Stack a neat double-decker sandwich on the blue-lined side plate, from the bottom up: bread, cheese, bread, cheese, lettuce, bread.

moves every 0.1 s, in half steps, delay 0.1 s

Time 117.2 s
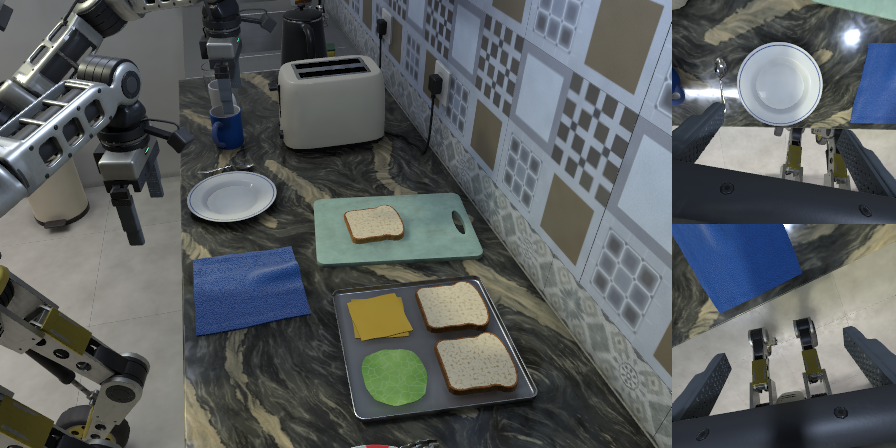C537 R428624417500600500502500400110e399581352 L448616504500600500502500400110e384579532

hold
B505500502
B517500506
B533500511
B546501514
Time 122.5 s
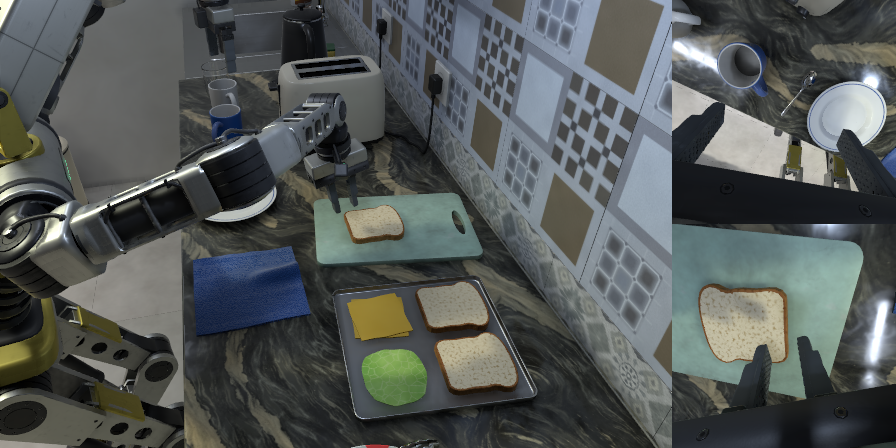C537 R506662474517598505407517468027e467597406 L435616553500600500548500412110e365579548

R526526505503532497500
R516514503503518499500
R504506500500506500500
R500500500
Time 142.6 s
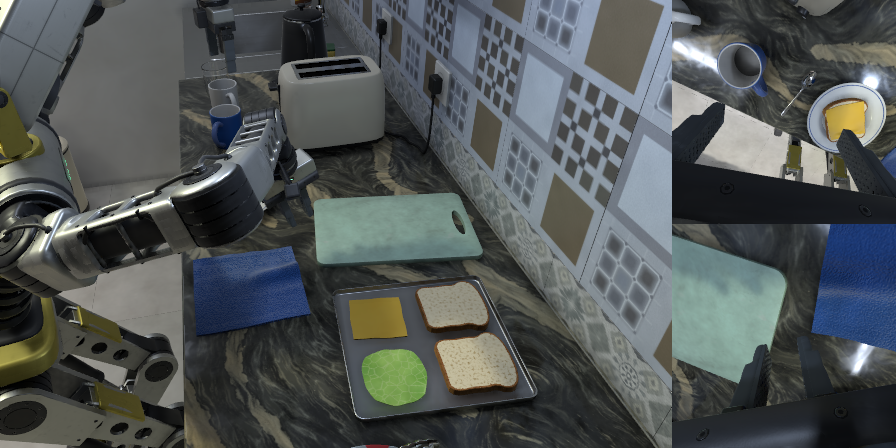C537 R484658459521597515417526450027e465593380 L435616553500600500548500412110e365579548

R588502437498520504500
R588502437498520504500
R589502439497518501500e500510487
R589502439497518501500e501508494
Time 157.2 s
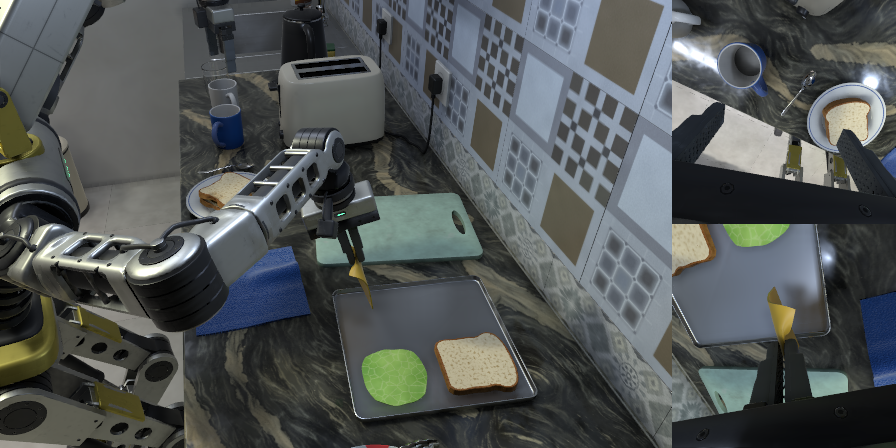C537 R506648423526596504405527486004e459598357 L435616553500600500548500412110e365579548

R437500590503476497500e513478543
R437500590503476497500e513478550
R437500590504476495500
R437500590504478495500
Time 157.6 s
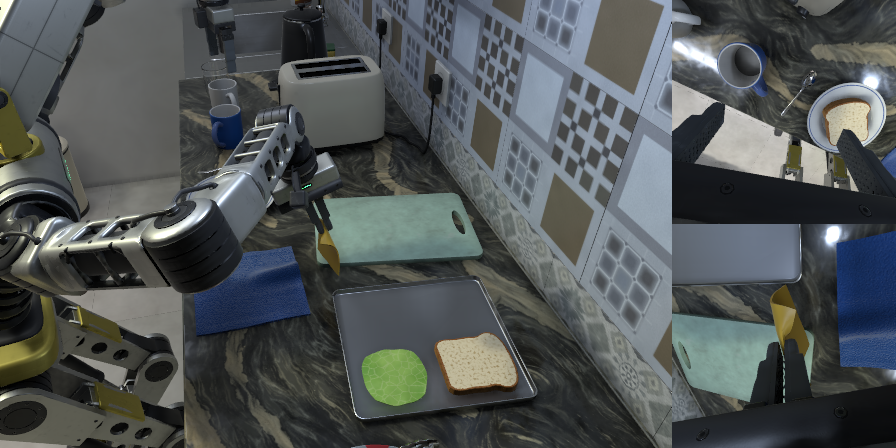C537 R491648445529595512410531469004e462592370 L435616553500600500548500412110e365579548

R437498590503478497500
R437498590502476496500
R437498590502476496500e503478576
R437500590503478497500e498480578
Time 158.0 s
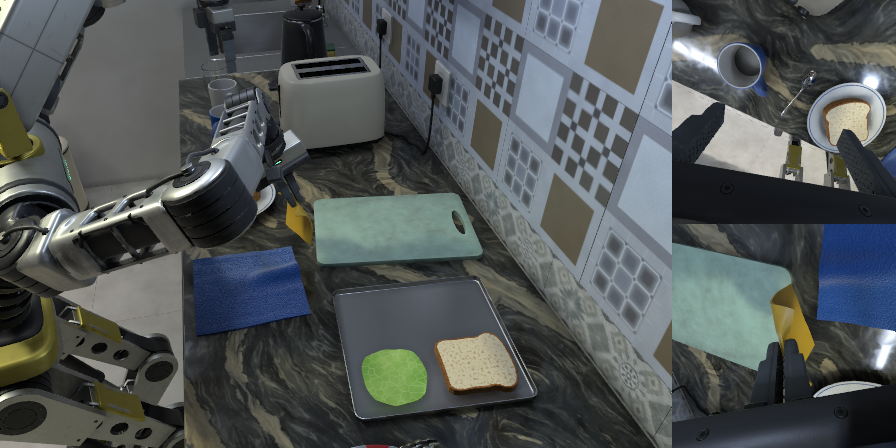C537 R479647463529594518417534456004e464589381 L435616553500600500548500412110e365579548

R437500590504478495500e495486579
R438500588502478495500e491492582
R437498590502476495500e487492582
R435498589503476497500e482496582
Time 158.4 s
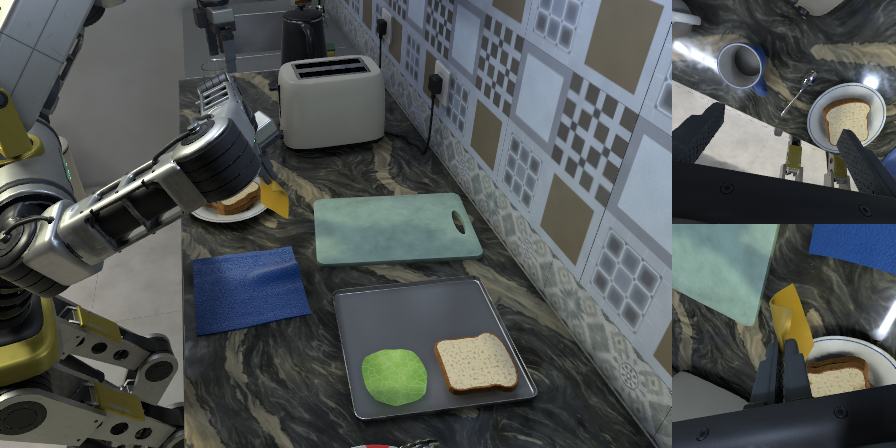C537 R465647483529593524427537443004e463586400 L435616553500600500548500412110e365579548

R438498588503478497500e480500579
R444500580503480497500e476502572
R448500571503482497500
R458498558503484497500
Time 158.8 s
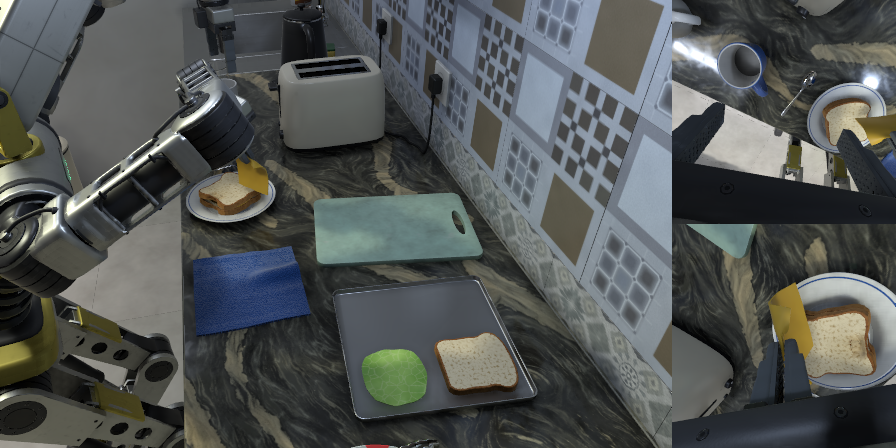C537 R451647502526592530438540433004e458585417 L435616553500600500548500412110e365579548

R469498543502488496500
R483500523501494498500
hold
hold
